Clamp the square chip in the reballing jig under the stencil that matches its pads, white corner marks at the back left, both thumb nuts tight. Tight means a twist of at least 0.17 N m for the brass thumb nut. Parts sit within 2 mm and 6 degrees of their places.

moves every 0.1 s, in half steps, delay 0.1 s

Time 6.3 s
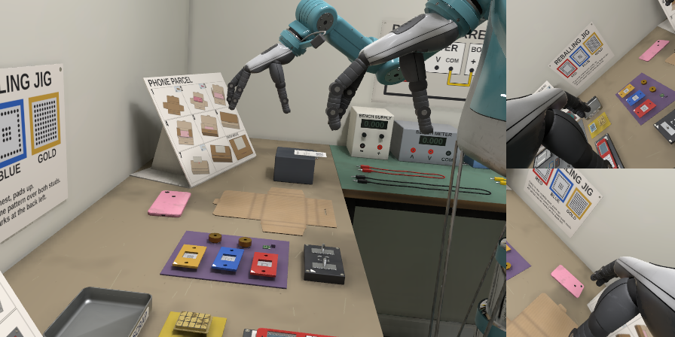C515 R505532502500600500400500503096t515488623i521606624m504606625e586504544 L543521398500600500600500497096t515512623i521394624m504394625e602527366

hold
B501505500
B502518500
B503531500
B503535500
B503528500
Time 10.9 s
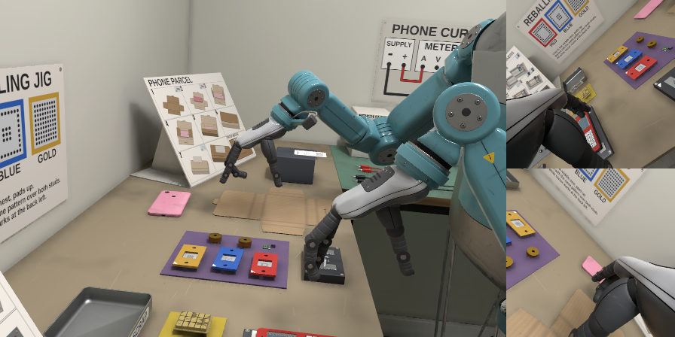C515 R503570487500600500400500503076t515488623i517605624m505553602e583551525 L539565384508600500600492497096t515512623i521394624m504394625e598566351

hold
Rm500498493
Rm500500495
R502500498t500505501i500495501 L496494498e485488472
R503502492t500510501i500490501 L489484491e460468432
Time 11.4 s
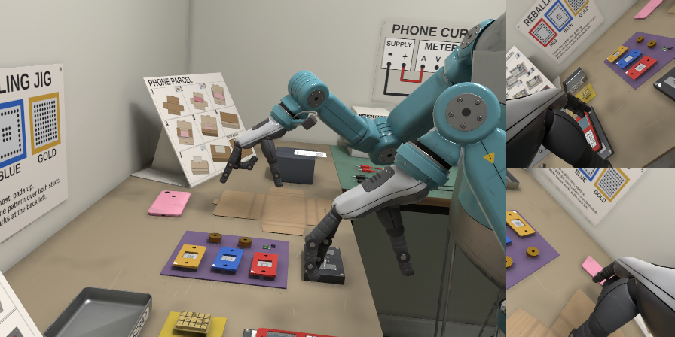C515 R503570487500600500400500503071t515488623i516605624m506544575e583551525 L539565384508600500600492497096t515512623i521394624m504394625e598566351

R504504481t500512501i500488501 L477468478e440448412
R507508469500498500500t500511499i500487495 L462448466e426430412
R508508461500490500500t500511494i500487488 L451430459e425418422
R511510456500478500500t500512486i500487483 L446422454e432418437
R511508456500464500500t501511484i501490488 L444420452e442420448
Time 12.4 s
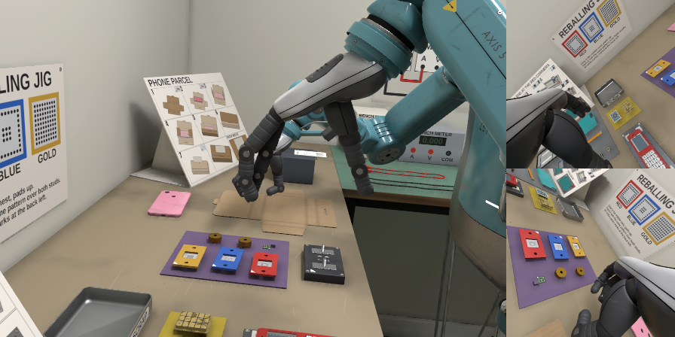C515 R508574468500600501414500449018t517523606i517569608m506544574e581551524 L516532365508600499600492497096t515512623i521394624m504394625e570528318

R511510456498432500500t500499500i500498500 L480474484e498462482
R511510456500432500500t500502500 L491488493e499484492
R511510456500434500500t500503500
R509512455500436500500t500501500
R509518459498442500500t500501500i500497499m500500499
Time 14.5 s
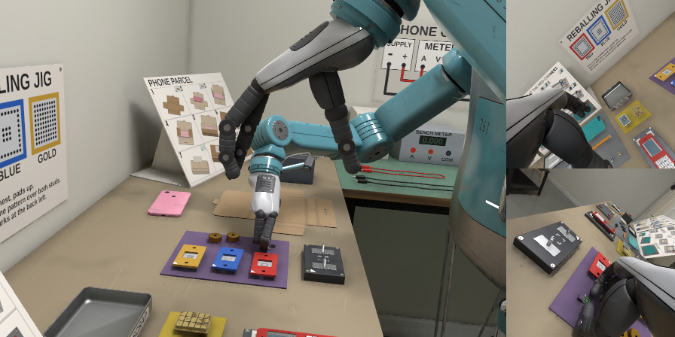C515 R512591450500600499488499401004t518533604i518561606m506543572e570548514 L512527362508600500600492497096t515512623i521394624m504394625e569519314

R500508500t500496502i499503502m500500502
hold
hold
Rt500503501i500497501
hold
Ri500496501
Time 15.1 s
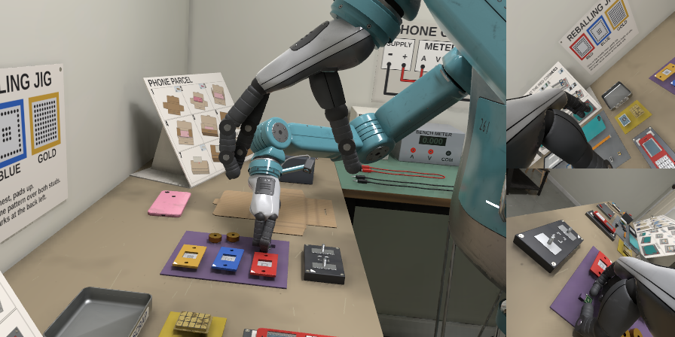C515 R512592450500600499488499401005t517532606i518562607m506543574e570548513 L512527362508600500600492497096t515512623i521394624m504394625e569519314

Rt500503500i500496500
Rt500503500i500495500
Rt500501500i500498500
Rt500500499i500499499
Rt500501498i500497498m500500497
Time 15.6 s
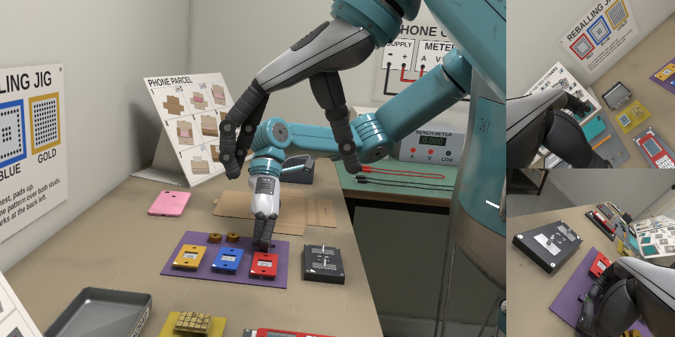C515 R512592449500600498488498401001t518535607i518559608m506543574e570548513 L512527362508600500600492497096t515512623i521394624m504394625e569519314

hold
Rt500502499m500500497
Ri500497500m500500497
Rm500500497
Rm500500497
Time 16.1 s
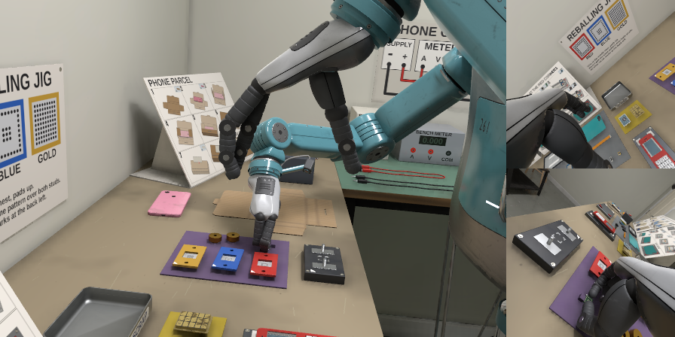C515 R512592449500600498488498401001t517534606i518558607m506543570e570548513 L512527362508600500600492497096t515512623i521394624m504394625e569519314

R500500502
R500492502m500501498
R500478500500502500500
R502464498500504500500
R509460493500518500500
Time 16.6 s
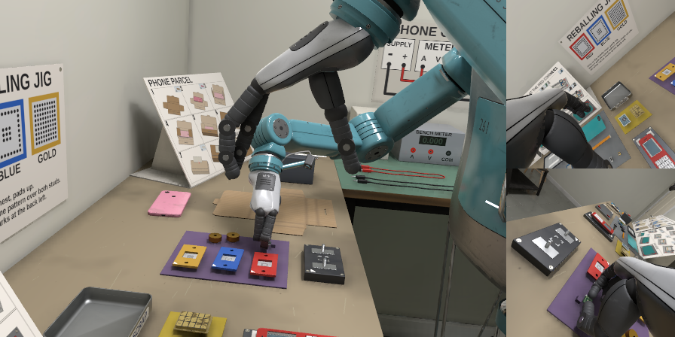C515 R512589449500600499487499401002t517534606i518558608m506544566e570548514 L512527362508600500600492497096t515512623i521394624m504394625e569519314

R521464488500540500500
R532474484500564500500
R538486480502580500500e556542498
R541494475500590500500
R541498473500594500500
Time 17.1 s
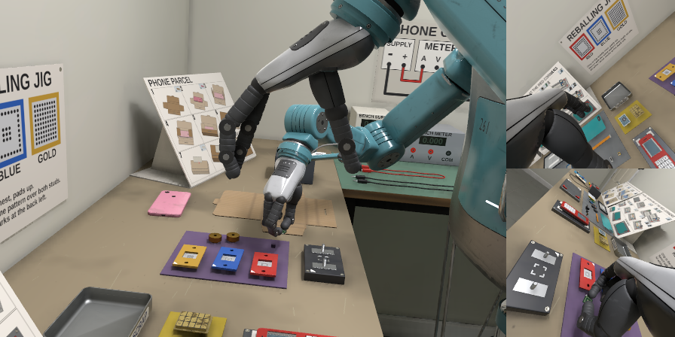C515 R519582446500600500441500420002t517534606i518558608m507544566e578553517 L512527362508600500600492497096t515512623i521394624m504394625e569518314

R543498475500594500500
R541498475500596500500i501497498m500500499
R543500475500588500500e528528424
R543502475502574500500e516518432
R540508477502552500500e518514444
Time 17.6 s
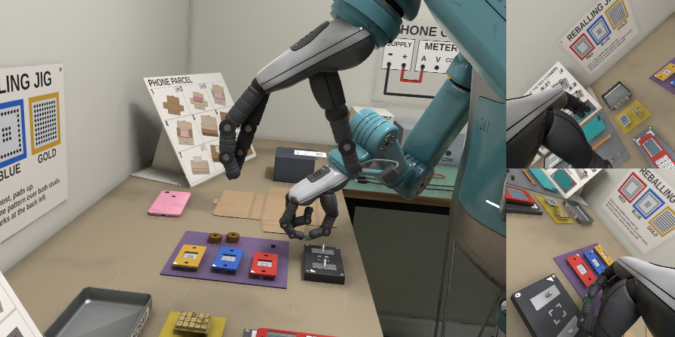C515 R530582439499600499401499489002t517534606i519558608m507544565e590564500 L512527362508600500600492497096t515512623i521394624m504394625e569518314

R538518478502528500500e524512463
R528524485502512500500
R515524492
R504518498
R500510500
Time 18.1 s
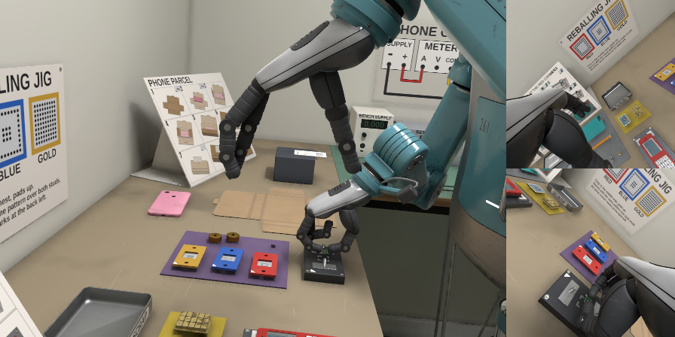C515 R537586435499600500400499509002t517534606i519558608m507544565e595567492 L512527362508600500600492497096t515512623i521394624m504394625e569518314

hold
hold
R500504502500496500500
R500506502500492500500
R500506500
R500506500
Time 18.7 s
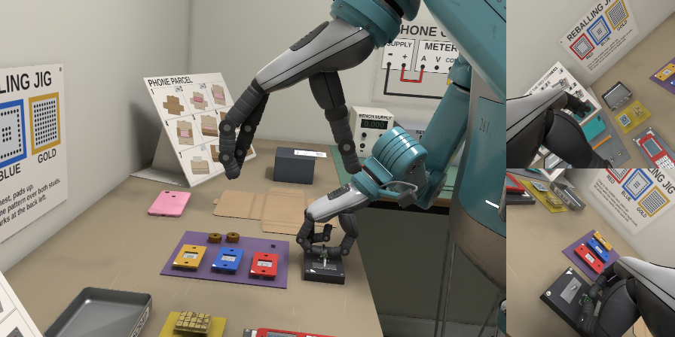C515 R537588436499600500400499506002t517534606i519558608m507544565e596567494 L512527362508600500600492497096t515512623i521394624m504394625e569518314

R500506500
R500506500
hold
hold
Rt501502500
